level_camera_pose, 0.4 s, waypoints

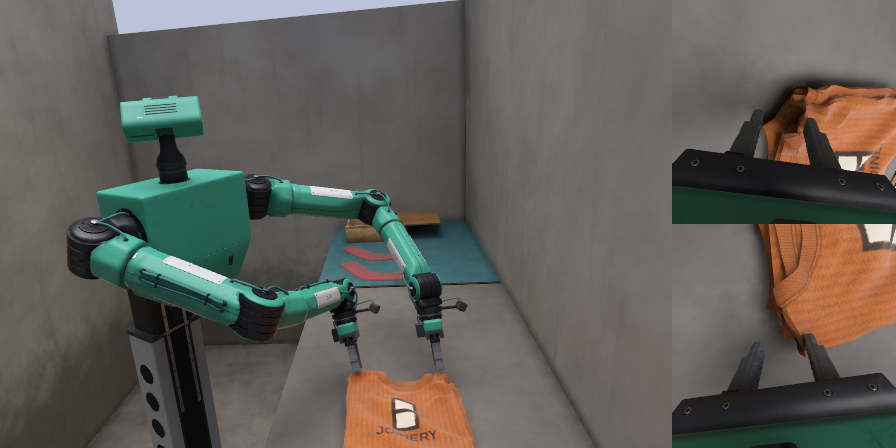R -3 758 1179, 17 90 -41, -9 -40 -91, 48. L 219 753 1154, 8 91 -40, -10 -39 -91, 48. Base. Camera 840, -2 28 96, 100 8 0
R499689545517590459491460409048 L555688538508591460490461409048 B500500500

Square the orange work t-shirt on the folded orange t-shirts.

R500687548517593467490468406051 L555686542508594468490468406050
